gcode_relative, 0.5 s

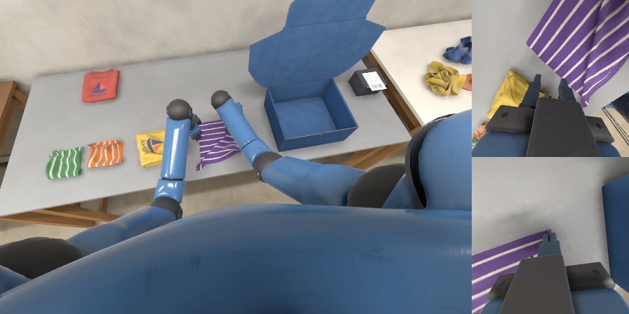R 618 -129 820, 22 -34 -92, -13 -94 32, 2. L 539 77 877, 20 -5 -98, -86 -48 -15, 38. Base. Camera 88 -12 1594, 39 -8 -92, -20 -98 0

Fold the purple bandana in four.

T1 G91 G1 X0.0 Y0.0 Z0.0 A0.0 B0.0 C0.0 S3.7
T2 G91 G1 X49.2 Y-13.4 Z-18.6 A3.9 B4.3 C-14.9 S37.8
